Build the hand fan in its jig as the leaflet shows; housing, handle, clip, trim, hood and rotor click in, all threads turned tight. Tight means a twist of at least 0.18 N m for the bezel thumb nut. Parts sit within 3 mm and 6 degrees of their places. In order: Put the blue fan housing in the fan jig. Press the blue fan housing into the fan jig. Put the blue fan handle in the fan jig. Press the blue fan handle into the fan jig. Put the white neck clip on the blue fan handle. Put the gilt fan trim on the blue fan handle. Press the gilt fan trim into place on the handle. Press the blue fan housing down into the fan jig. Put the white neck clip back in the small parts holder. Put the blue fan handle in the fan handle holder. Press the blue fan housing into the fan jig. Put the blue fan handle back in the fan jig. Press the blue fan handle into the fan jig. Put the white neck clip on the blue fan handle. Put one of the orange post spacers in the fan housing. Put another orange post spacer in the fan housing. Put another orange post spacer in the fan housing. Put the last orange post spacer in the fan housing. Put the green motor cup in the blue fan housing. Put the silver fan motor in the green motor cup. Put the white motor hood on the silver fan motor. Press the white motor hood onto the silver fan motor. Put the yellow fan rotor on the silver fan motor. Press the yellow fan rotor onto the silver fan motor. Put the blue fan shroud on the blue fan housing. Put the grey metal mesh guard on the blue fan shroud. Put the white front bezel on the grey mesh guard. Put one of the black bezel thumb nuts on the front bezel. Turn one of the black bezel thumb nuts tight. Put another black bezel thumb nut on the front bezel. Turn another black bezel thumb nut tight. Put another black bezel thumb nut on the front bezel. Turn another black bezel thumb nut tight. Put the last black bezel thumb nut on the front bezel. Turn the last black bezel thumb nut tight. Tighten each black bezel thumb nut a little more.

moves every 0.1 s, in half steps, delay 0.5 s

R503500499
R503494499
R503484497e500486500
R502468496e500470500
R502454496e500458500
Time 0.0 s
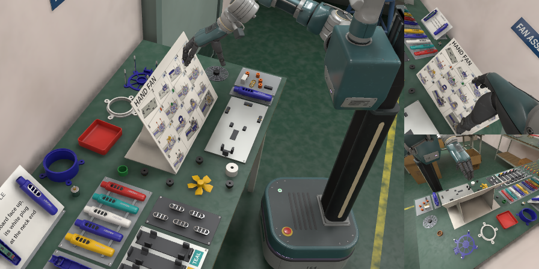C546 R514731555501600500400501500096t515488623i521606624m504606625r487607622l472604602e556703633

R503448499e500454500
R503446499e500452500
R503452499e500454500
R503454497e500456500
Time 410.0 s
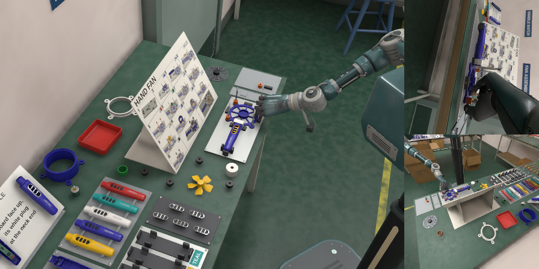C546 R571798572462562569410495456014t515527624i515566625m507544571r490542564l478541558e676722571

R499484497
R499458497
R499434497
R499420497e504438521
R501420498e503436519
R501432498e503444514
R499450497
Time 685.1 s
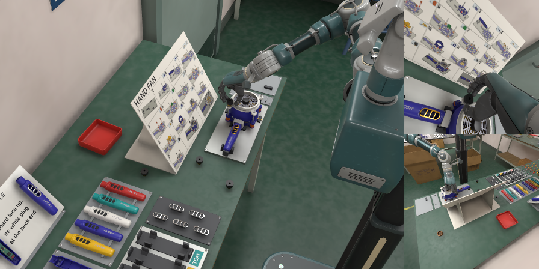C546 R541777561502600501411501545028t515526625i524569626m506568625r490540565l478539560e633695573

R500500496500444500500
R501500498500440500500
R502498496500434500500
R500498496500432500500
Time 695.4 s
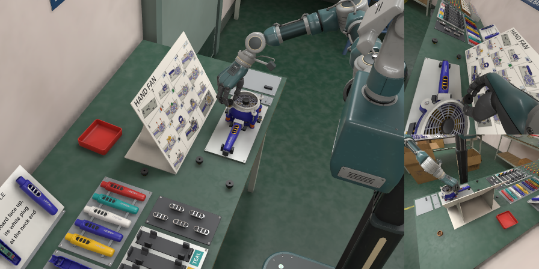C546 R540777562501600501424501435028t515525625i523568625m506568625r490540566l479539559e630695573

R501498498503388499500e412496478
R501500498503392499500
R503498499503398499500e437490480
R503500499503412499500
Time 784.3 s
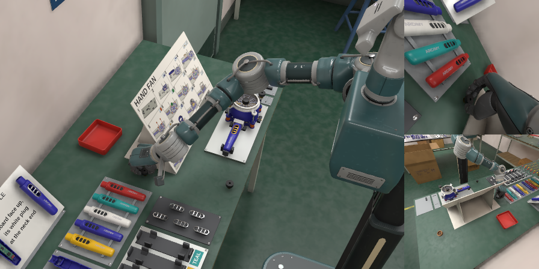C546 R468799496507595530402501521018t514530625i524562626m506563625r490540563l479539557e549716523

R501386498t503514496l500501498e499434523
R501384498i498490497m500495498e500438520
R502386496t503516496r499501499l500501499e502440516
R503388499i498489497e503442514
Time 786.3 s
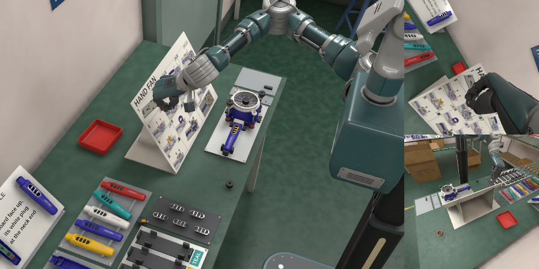C546 R486745516505595530401501516000t515542624i524550625m506552624r490540565l479539559e567684554

R517520470488468482500r500501500
R518522468485466483500t501504499l500500501
R516522468485466483500t501504499r500500502l500499502
R515522469485466483500i500501500r500500502l500499502
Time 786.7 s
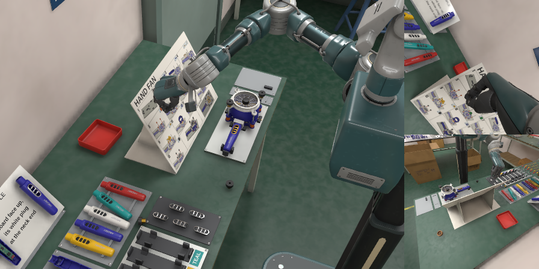C546 R487746515507595529401503512000t515542624i524551626m506552625r490540561l479540555e567684554

R516522468483466484500r500500502
R518522468482466486500t500504498i501501500l500500501
R518522468482466486500r500500501l500500501
R518522468482466486500e495516496
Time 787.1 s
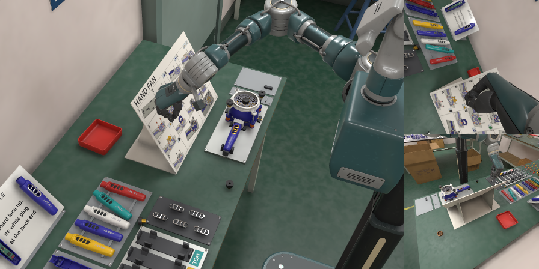C546 R490750509512597522402515489000t514541625i523548625m506551625r490541561l479540555e569686555

R516522468482466486500e492522492
R516522468481466488500e494528493
R518522468481466488500
R517522470479466489500r500500499l500500499
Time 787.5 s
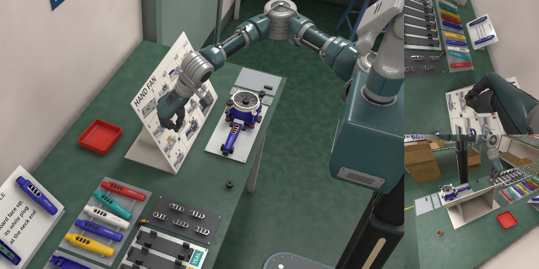C546 R493755503518597515410522463000t514541625i523548625m506551625r490541563l479539557e569690556

R518522468479466489500
R518524468479466489500
R516522468480466491500
R516522468477466493500
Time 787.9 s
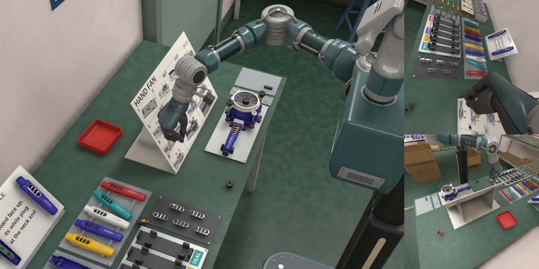C546 R496760496525597507424524440000t514541624i524548625m506551625r490541564l479539558e568694555

R518522468477466493500
R517524470477468493500
R517524470477468493500
R518524468476468494500
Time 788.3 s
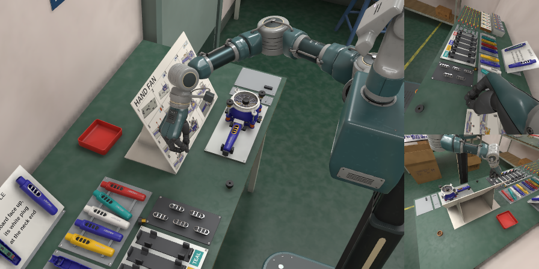C546 R500764490532595499443518420000t514541624i524548625m506551625r490541563l478539557e566702552

R515520469476468494500
R513518475480474496500
R511514479484480497500
R510510487490488498500e490508483
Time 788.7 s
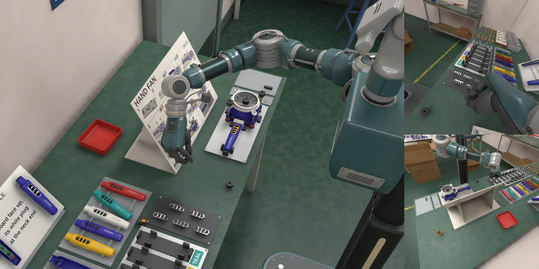C546 R503769483537592491464506407000t514541624i524548625m506551625r490541563l478539557e563711547

R506504492494492500500
hold
R502500496
hold
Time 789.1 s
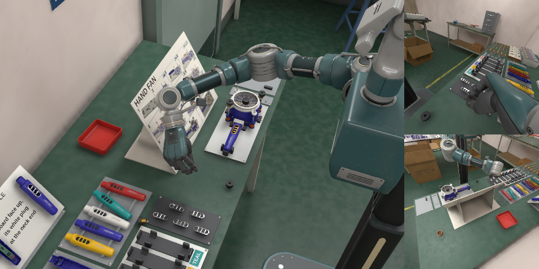C546 R506773478543589485484491402000t514541624i524548625m506551625r490541563l478539557e560718540

hold
hold
hold
Ri501504501
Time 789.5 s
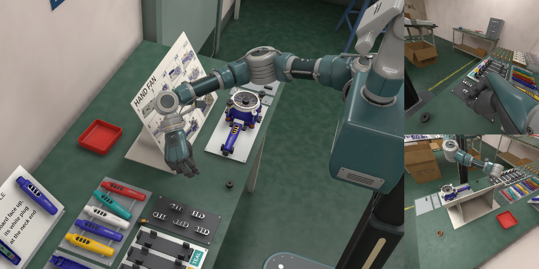C546 R507774476544588484489487401000t514541624i524548625m506551625r490541563l478539557e559720537

Rt501502499i502507502m500498499
Rt500489502i502518504m499492490
Rt499474503i499534504m498487473r500500501l501500501
Rt497458501i493547499m499491459r500500502
Rt501463498i492540495m501501463l500500502
Rt502473496i493523495m502504480r500500502
Rt502485496i496511496l500500502
Rt501492498i498506498m500502497
Rm500502497
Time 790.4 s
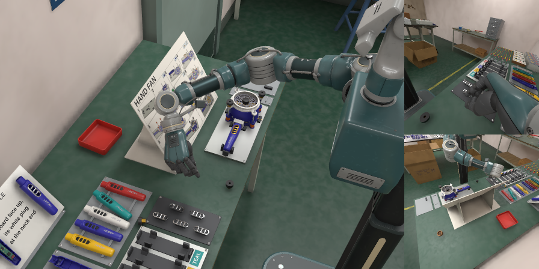C546 R507774476544588484489487401008t514530626i525565629m505542613r490541563l479539557e559720537

Rt500499500
hold
Rt500507502i500498501
R502504496t500512501i500492501
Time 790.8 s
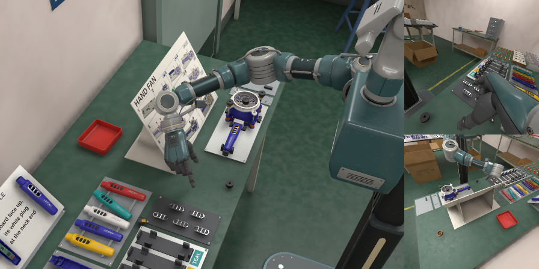C546 R507774476544588484489487401066t515491624i516602625m506542577r490540565l479539559e559720537

R502506496i500489501
R501506498t500511500i500488501
Rt500511500i500487500
Rt500513500i500488500
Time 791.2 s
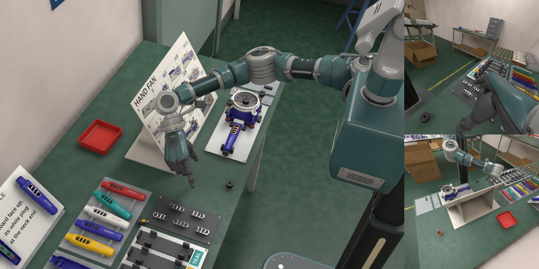C546 R507774476544588484489487401072t515488623i515605624m506544574r490541566l479539560e559720537

Rt500512500i500489500
Rt500511500i500488500
Rt500510500i500489500
Ri500495500
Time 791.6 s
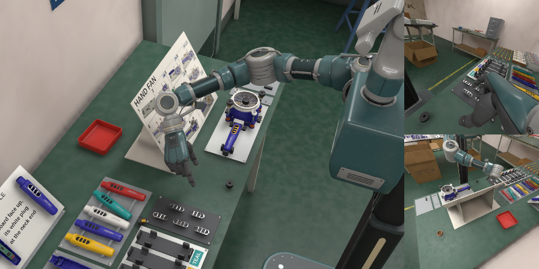C546 R507775476544588484489487401051t515502624i515592626m506544574r490541566l479539560e559720537

Rt500502500i500497500
Rt500499500
Rt500504499i500493499m500500499l500500499
Rt500501500i500498500m500499500l500499500e491478501
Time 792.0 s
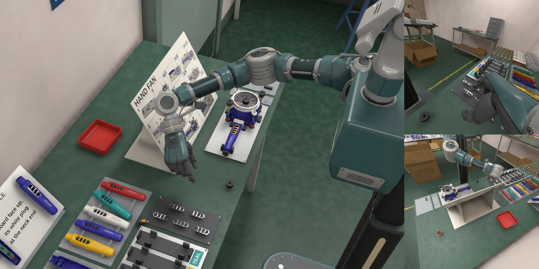C546 R507775476544588484489487401028t515517625i515576626m506544574r490541566l479539560e559720537

Rt500507499i500494499m500500499r500500499l500500499e486462503
R501498498t500499500i500502500m500500501r500500501l500500501e484458502
Rt500499500e485464500
Ri499504500m500500501e487468499
hold
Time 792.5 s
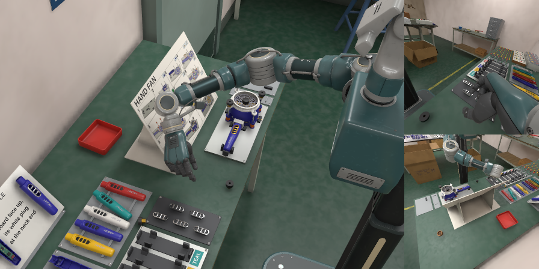C546 R507775476544588484489487401021t515521624i516570625m506544574r490541566l479539560e559720537

Rl500500499
hold
hold
B501501500
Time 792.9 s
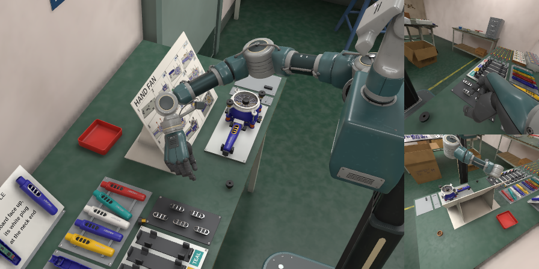C546 R507775476544588484489487401018t515524624i516569625m506543574r490540566l478539560e556712538

B505507500
B513518500
B521531500
B529542500
B533549500
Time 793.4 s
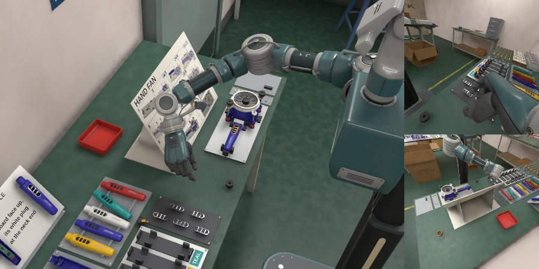C546 R507775476544588484489487401020t515523624i515571625m506543575r490540566l478539559e555710538

B536552500
B535551500
B532546500
B526538500
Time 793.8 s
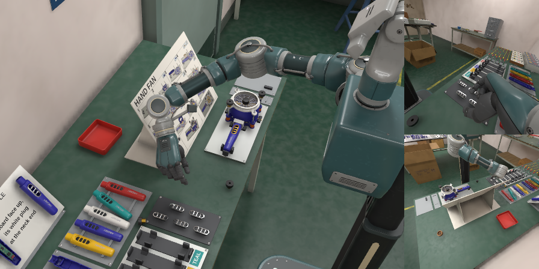C546 R498775471543589483489487402020t515523624i515571625m506543575r490540566l478539559e549710533

B519528500
B511516500
R506498502
hold
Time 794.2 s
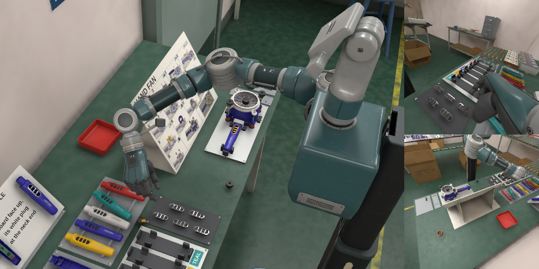C546 R476775456544588484489487401020t515523624i515571625m506543575r490540566l478539559e528710519

hold
hold
hold
hold
